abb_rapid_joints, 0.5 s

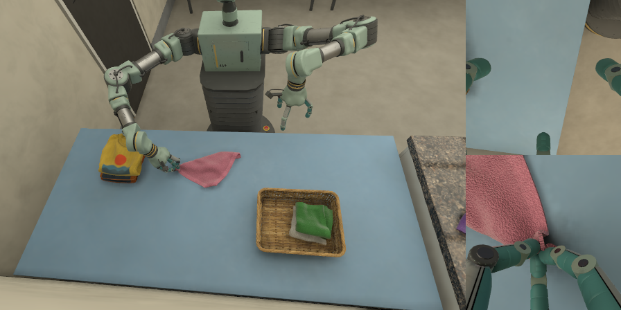R joints 98 43 -114 78 -80 74 -96, 572 -240 837, 0 37 -93, 17 -91 -37, 3, tips 0 -13 145, -3 4 144, -11 0 144. L joints 133 51 -114 114 -99 106 -121, 425 259 1045, 7 0 -100, -82 -57 -6, 120, tips 0 68 146, 59 -34 146, -59 -34 146. Torso joints 279. Base. Camera 1058 133 1835, -49 -10 -87, -8 99 -7
T_ROB_R: MoveAbsJ [98.1,42.9,-113.7,77.6,-80.0,74.5,-96.5], vmax, fine, tool0;
T_ROB_R: g_MoveTo 3.3;
T_ROB_R: Set_thumb [0.0,-13.1,144.9];
T_ROB_R: Set_index [-2.6,4.2,144.3];
T_ROB_R: Set_middle [-10.8,-0.4,144.1];
T_ROB_L: MoveAbsJ [133.4,50.6,-113.8,114.3,-98.6,105.7,-120.5], vmax, fine, tool0;
T_ROB_L: g_MoveTo 119.9;
T_ROB_L: Set_thumb [0.0,67.8,146.3];
T_ROB_L: Set_index [59.0,-33.9,146.4];
T_ROB_L: Set_middle [-59.0,-33.9,146.4];
Set_torso [279.2];
Set_base [0.0,0.0,0.0];

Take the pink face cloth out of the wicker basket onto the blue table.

T_ROB_R: MoveAbsJ [97.7,38.4,-113.6,76.8,-79.4,72.4,-92.4], vmax, fine, tool0;
T_ROB_R: g_MoveTo 35.9;
T_ROB_R: Set_thumb [0.0,14.4,126.3];
T_ROB_R: Set_index [-31.6,-18.3,109.4];
T_ROB_R: Set_middle [23.1,-13.1,114.8];
T_ROB_L: MoveAbsJ [133.3,50.6,-113.8,114.5,-98.7,105.5,-120.4], vmax, fine, tool0;
T_ROB_L: g_MoveTo 120.2;
T_ROB_L: Set_thumb [0.0,68.0,147.1];
T_ROB_L: Set_index [59.3,-33.6,146.9];
T_ROB_L: Set_middle [-59.4,-33.6,146.9];
Set_torso [280.5];
Set_base [-7.0,-29.4,0.0];
